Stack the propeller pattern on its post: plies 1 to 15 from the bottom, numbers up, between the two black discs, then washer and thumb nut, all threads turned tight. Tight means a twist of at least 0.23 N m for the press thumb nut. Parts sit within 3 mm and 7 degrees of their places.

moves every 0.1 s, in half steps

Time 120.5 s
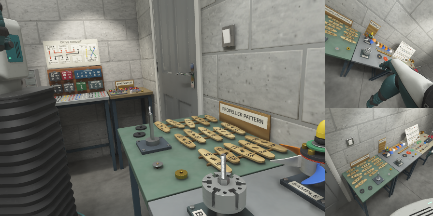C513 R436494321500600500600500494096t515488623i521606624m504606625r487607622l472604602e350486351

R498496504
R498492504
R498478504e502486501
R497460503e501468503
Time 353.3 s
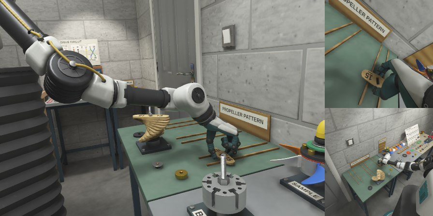C513 R543580406500600500597500524032t515522624i524569626m506570625r490540561l479540555e446510374

R496496500r500500497l500500498
hold
Rr500501497l500501498
R495488502498498499500
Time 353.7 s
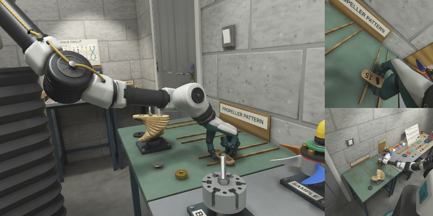C513 R543580405500600500597500524032t515522624i524569626m506570625r490541558l479540553e446510373

R489476506498490499500
R478458512500480500500r499501499l500501498
R463442521502470501500
R451426529503462499500
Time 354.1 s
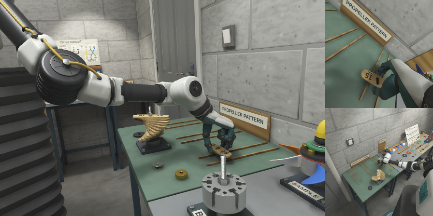C513 R539574408500600500594500535032t515522624i524569626m506570625r490542557l478542551e444509366

R441420536500458500500r500501499
R438418539500456500500
R437418543502456501500
R436418545502456501500
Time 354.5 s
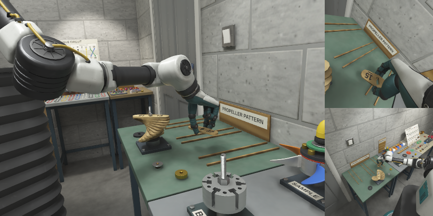C513 R528559415501600500580499560032t515522624i524569626m506570625r490543556l478542550e444502352

R433418546501456503500
R430418549501456503500
R425422551501458503500
R415428553502458501500
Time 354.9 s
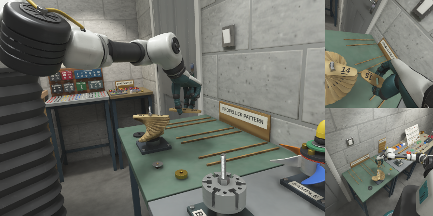C513 R515544424500600501560499580032t515522624i524569626m506570625r490543556l478542550e449490342

R407438557502458501500
R401460556501456503500
R402488552499456502500
R413512542501460503500
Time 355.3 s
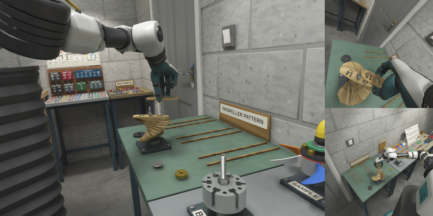C513 R497536433499600501534499594032t515522624i524569626m506570625r490543556l478542550e450487340

R430526532502468501500
R454524517502478501500
R476514510
hold
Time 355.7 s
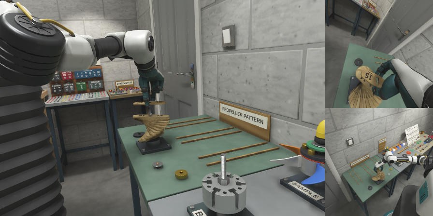C513 R487541437499600502519499598032t515522624i524569626m506570625r490543556l478542550e445496343

hold
hold
hold
R499498502
R500498504
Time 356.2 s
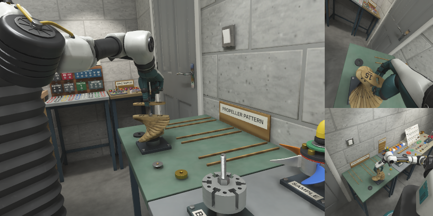C513 R487541437499600502519499598032t515522624i524569626m506570625r490543556l478542550e444496344

hold
hold
hold
R497504501
R497510501
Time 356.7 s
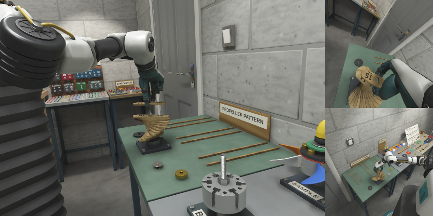C513 R487541438499600502519499598032t515522624i524569626m506570625r490543556l478542550e444497344

R497512501
R499514502
R499522502
R498532504
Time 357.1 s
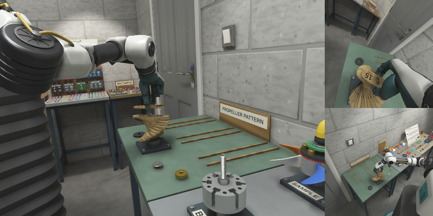C513 R487544438499600502519499598032t515522624i524569626m506570625r490543556l478542550e442500346

R498530504
R498522504
R499516502
R497514501t502513497i499492498m500494498
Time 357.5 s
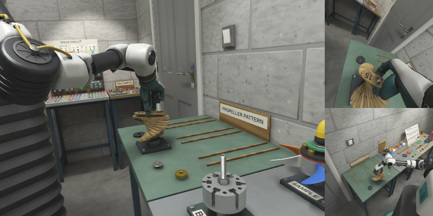C513 R487550438499600502519499598032t515522624i524569626m506570625r490543556l478542550e438505348

R497508501t501504499i500497499m500498499
Rt500499500i500501500m500501500
R500498500t500497500i500504500m500504500
Rt500496500i500505500m500505500
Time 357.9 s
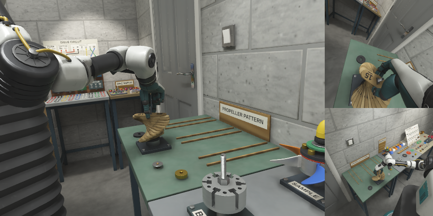C513 R487551438499600502519498598035t515521624i524570626m506571625r490543556l478542550e438506349

Rt500494500i499509500m500507500r500500503l500498504
Rt500497500i499506500m500504500r500499504l500499503
Rr500498507l501498506
R498488504r500499504l500499503
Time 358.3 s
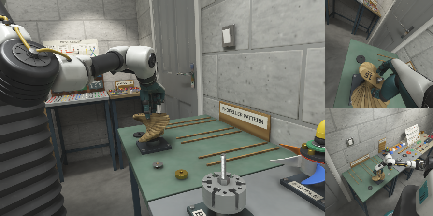C513 R487551438499600502519499598047t515516624i523578626m506577625r490541560l478540554e438506348

R498474504i500499500r500501504
R498462504r500500502l500500502
R497458501r500500502
R497466501
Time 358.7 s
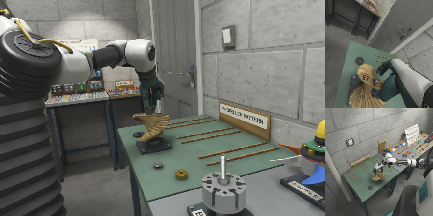C513 R487547438499600502519499598046t515516624i523577626m506577625r490541564l478539557e441502346

R497480501r500499501l501500502
Rr500499501
Rr500499501
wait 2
Rt500497501i499504501m499496498
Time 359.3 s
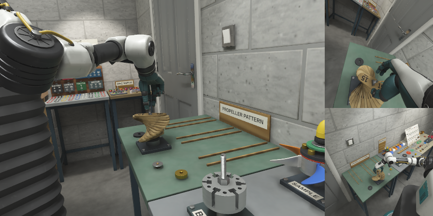C513 R487544438499600502519499598046t515516624i523577626m506577625r490540566l479539559e442500345

Rt500489501i497514501m499480488
Rt500479500i495522499m499472472
Rt500476498i494523497m500473458
Ri495515497m501486464
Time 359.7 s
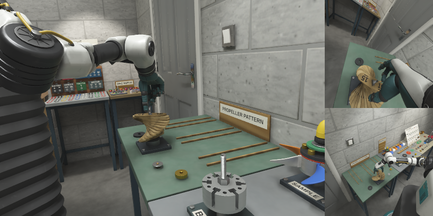C513 R487544438499600502519499598058t515501625i520595626m505552604r490540566l479539559e442500345

Rm501495479
Rm500499492
Rm500500497
R498498506500498500500t500510502i499494502
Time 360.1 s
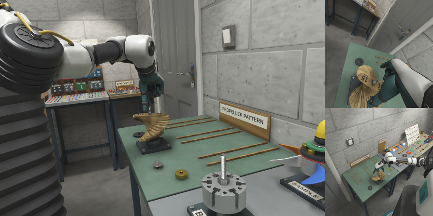C513 R487544438499600502519499598071t515489623i516606624m506543575r490540566l479539559e442500345

R489498521500490500500t500516500i499488502
R477498540500482500500t500515498i499488501
R462500564499470502500t500511493i500489497
R453504580499462502500i500490491
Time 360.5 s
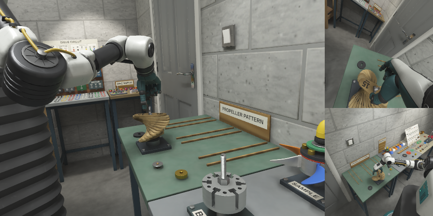C513 R484544442498600502511498599049t515505623i515593626m506544574r490540566l479539559e439508355

R450510589498458504500t500503495i500494493
R450518589498458504500t500502495i500496493
R451526586498456504500t500505497i500498501
R453534580499456502500t500501498i500499498
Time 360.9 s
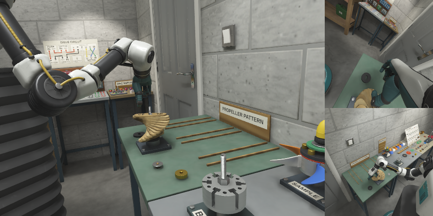C513 R475547459496600500483499599039t515510615i515584617m506544574r490540566l479539559e431521382

R459544572499456502500i500500498
R464556565498458504500
R477568551498458504500
R488578534498458504500
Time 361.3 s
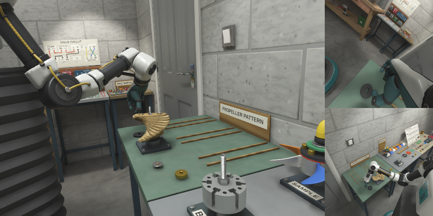C513 R467559474493600497452499588038t515510614i515583615m506544574r490540566l479539559e426521403

R503584508497458501500
R515588489497458501500
R520574478498464499500
R519556475500472500500
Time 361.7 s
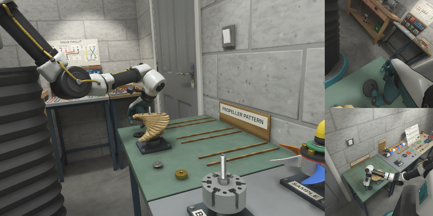C513 R468574474493600494432500574038t515510614i515583615m506544574r490540566l479539559e431516413

R511530483500484500500
hold
R498498499
hold
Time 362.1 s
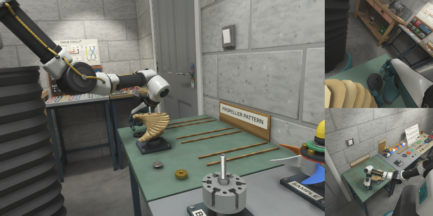C513 R471580471493599493425500566038t515510614i515583615m506544574r490540566l479539559e433514415

hold
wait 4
R496496498
hold
hold
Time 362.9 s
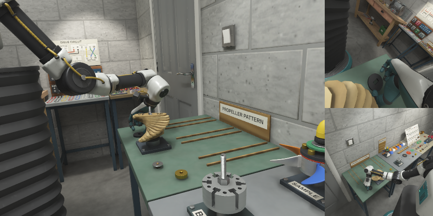C513 R471580471493600493425500567038t515510614i515583615m506544574r490540566l479539559e433515414

hold
R498502499
R498508499
R498514499
R496514500
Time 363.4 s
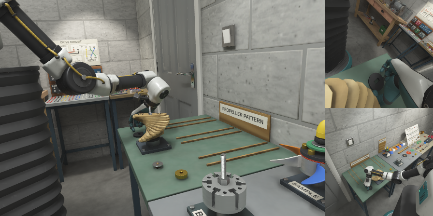C513 R471581471493600493425500567038t515510614i515583615m506544574r490540566l479539559e434514415

R496510500
R496508498t500503496i500497496
R496510498t500502500i500497500
R496512498t500506499i501494499m500500497r500501498l500500498
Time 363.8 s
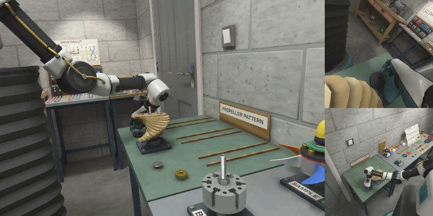C513 R471583471494600493425500567035t515512612i515581613m506544574r490540566l479539559e434514415

R496510498t500506500i501494499r500500497
Rm500500497l501500497
Rm500500497r500500497
R494508500t500506500i500497499m500500497r500500497l501501498
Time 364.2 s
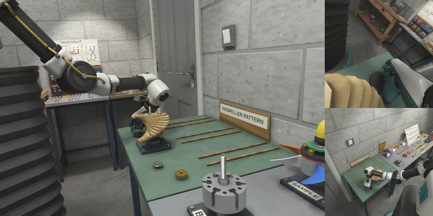C513 R471584471494600493425501567033t516513611i516578612m506544570r490540562l479539556e434514416

Rm500500497r500500497l500500498
Ri500497499m500500497r500500497l500500498
Rm500500497l500500498
Rt500507500m500500497r500501497l500501498
hold
R495498502i501497499m501501497l500501498
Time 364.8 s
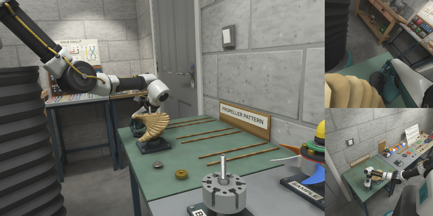C513 R471584471494600493425501567033t516513610i515578611m506544565r490541558l479540553e434514416

R494488504
R497478507r499501499
R499464508
R502436512
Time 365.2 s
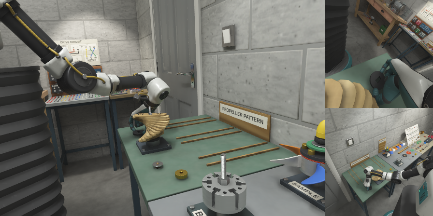C513 R471581472493600493425500567033t516514611i516579611m507545563r490542557l478541551e434514416

R505410509i500495499r500502499l500501499
R510390498500504500500
R513384479500506500500
R519388456500506500500
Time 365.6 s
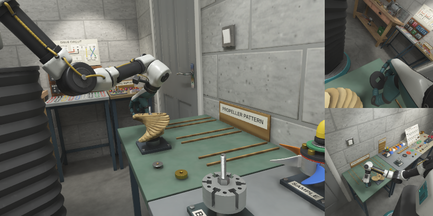C513 R473562472494600493427500568033t516514611i515579611m507545563r490543556l478542551e435515412

R523398436500506500500
R527414416500506500500
R531430405500506500500
R537450396500504500500
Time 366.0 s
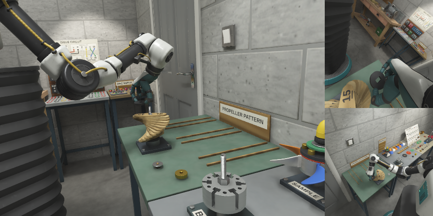C513 R478545457494600494430500571033t516514611i515579611m507545563r490543556l478542551e443514394

R541466396500504500500
R540488410
R532504433
R517510464
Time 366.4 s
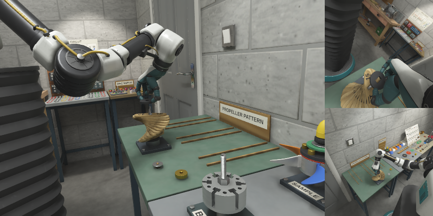C513 R485542441494600494431500572033t516514611i515579611m507545563r490543556l478542551e451506375

R508504486
hold
hold
hold
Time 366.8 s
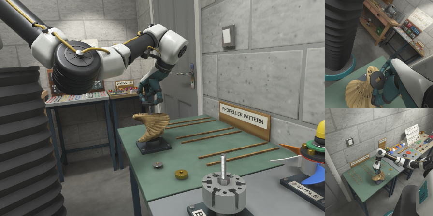C513 R487543438494600494431500572033t516514611i515579611m507545563r490543556l478542551e451506373

R498502499500500496500
R496508498499500493500
R496510498
R497512501
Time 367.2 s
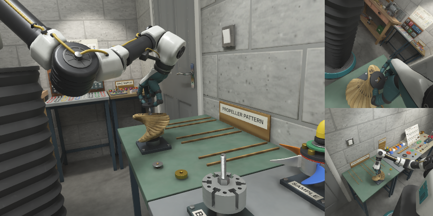C513 R487544438497600493431502572033t516514611i515579611m507545563r490543556l478542551e450506373

R499522502
R497532501
R497532501
R498524499t500504499i500497500
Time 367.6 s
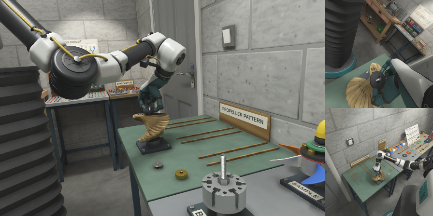C513 R487550438497600493431503572033t516514611i515579611m507545563r490543556l478542551e448508375

Rt500501500i500499500
R497498501t500499502i500501502
R497490501t500498504i500502505
R497488501
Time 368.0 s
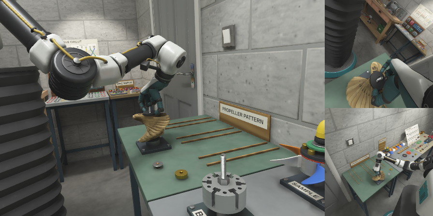C513 R487552438497600493431503572035t516513613i515581614m507545563r490543556l478542551e448509375

R498490499t500498503
Ri500501500m500499504r500498504l500498503
R497496501t500498501i500502500m500499506r500499503
Rt499498500m499500506r500498507l501498506
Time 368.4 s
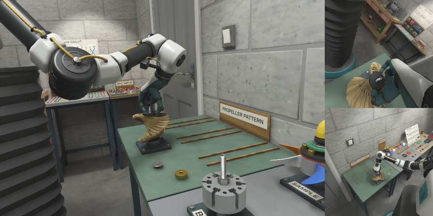C513 R488551438497600493431503572037t516511616i515582616m507544566r490542558l478540553e448508375

R497496501m499500506r500500504l501500504
R498488490t500504492i501491491m499500506r500499506l501499506
R497472475501498498500r500499504
R499470445501494498500t500498501i500504502l500499502
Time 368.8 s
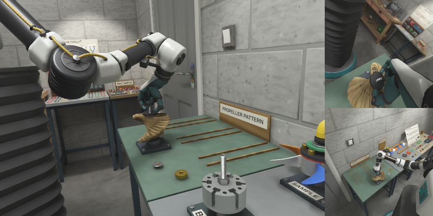C513 R487550437497600493431503572033t515513612i516577612m506544573r490541564l479539558e449507372

R501486414503488499500i499509507
R504514391504486500500t501504496i501499497
R508538388504486500500t501506493i501496493
R510560398504490500500i500496493
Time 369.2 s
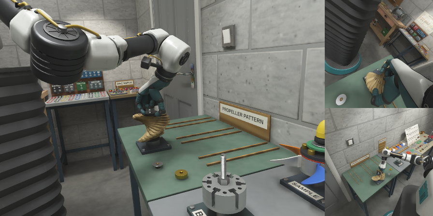C513 R488549420499600495426502567032t516514611i516579611m506544574r490540566l478539559e452496353

R510574409504496500500t500503498i500497498
R512586420503502497500i500498499
R511594431503504497500t500505499i501496499m501500497r500500498l501501498
R508594449503504499500t500501500i500499500m501500500r500500501l501500500
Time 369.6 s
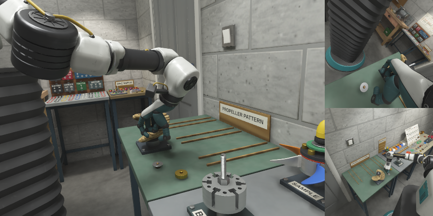C513 R491567401500600498424501565026t516519607i516575607m506544573r490540566l479539559e449495347

R505580472503504499500t500502500i500497500m500499500r500500499l500500499
R504554491t500499500i500500501m500500502r500500501l500500501
R500528500501500498500
Ri500501500
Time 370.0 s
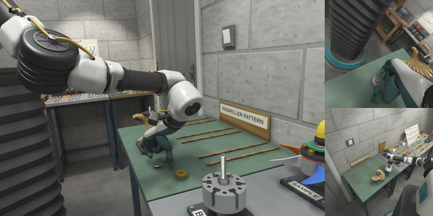C513 R493579397500600500426500567024t516520607i517573608m506544574r490540565l479539559e447501353

hold
hold
hold
R499504502
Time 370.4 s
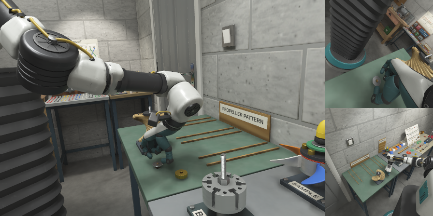C513 R492580397500600500425500566025t516519606i517574607m506544574r490540566l479539559e447501353

R498510504
R498514504
R499512502
R499510502
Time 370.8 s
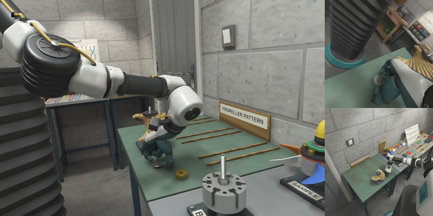C513 R493583398500600500425500566025t516519606i517574607m506544574r490540566l479539559e446503355

R497506501
hold
hold
Rt501505500i501495500
hold
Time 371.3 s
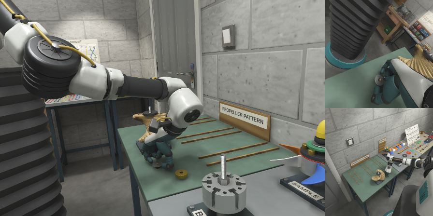C513 R493584398500600500425500566024t516520606i517573607m506544574r490540566l479539559e446504356

Ri500495500
Ri500495500
Rt500502500i500495500
Rt500501500i500500501
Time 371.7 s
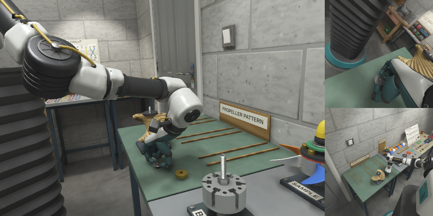C513 R493583398500600500425500566017t517524607i517567608m506544574r490540566l479539559e446504356

Ri500498499m500500499
Rt500505498i501495497m500500497r500500497l500500498
Rt500507497i501492496l501500497
Ri501493497m500500497r500500497
Rt500505499i501494499m500500497r500500497l501501497
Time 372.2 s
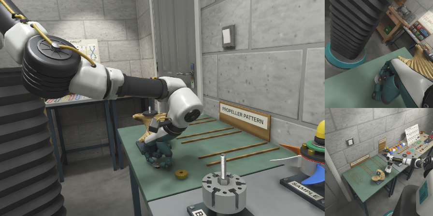C513 R493583398500600500425500566015t517525606i517566607m507544572r490540563l479539557e446504356

Rt500502500i500496500m500500497r500500497
Rm500500497r500501498l500501498
Rt500502499
hold
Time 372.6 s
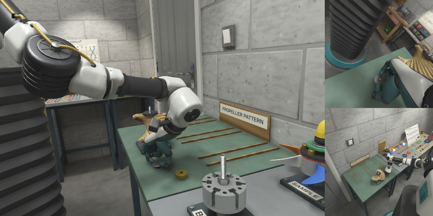C513 R493583398500600500425500566015t517526607i517567608m507544568r490541560l479540554e446504356

R500494500
R499488502
R497482501
R497468503i501495498m500500501l500500501
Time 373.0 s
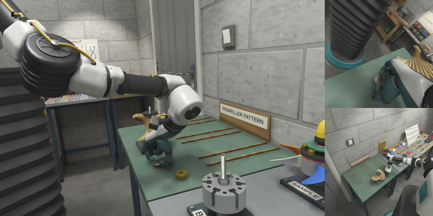C513 R493581398500600500425500566015t517526607i517567608m507544567r490541560l479540554e446503355

R497450503
R496426514501502498500
R491408531503502497500
R484400554503502497500
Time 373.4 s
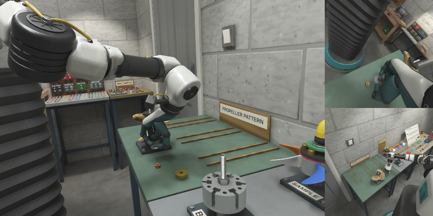C513 R492567401502600501426501567015t517526607i517567608m507544568r490541561l479541555e448495347

R478404573503504497500
R476412588503504497500
R479418593505502498500
R482426599505498498500t500503498i501494497
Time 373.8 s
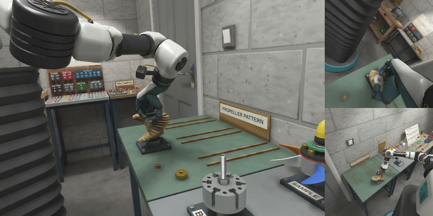C513 R488551418504600504427500568015t517526607i517567608m507544568r490541561l479541555e452489345

R485438602505496498500
R491456600504496495500t500504498i501493497m500500498r499501499l500500499
R499482584
R501498559503498497500t500506498i501492497m500500497r500501498l500500498
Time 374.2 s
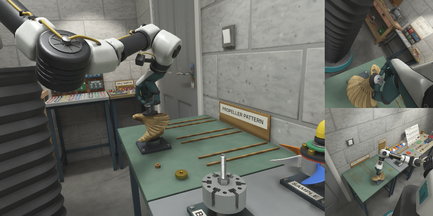C513 R487544435506600506426500567015t517525607i517567608m507544566r490542560l478541554e451501360

R501502529
R501500509t501508497i502491496m500501498r500501498l500501498
hold
Rt501508496m500501498r500501498l500501498
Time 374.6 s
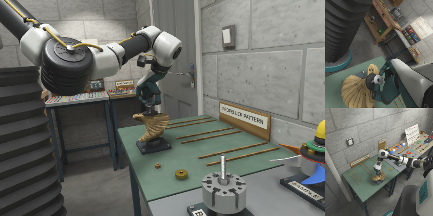C513 R487545438506600507425500566016t517525608i518566607m507545564r490543558l478542552e450504365

hold
hold
R498500504486500507500
R498500504477500514500
R498498506480500511500
